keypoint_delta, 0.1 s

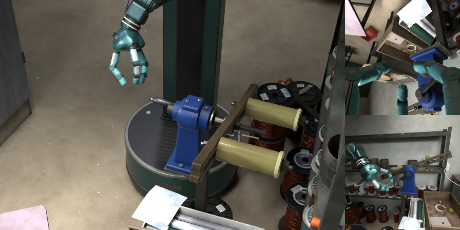R -107 1107 1367, 14 76 -63, 97 -24 -7, 45, tips 0 -31 153, 26 15 152, -27 15 152. Camera 2075, 1 67 74, 100 -1 0

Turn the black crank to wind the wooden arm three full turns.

R493495479503491488505505509i500500500m500500500
